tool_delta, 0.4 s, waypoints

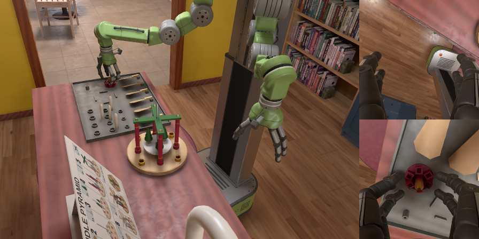R -327 831 1416, 0 100 1, 74 0 -67, 57, tips 18 -37 147, 18 37 146, -18 37 147, -18 -37 147. L 275 642 725, 0 100 -1, -76 0 64, 126, tips 18 74 147, 18 -74 147, -18 -74 147, -18 74 147. Base. Camera 879, 3 61 79, 100 -4 0

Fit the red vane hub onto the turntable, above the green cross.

R500500523500500500501t500499500i500500500m500501500r500500500 L500500500 B500500500
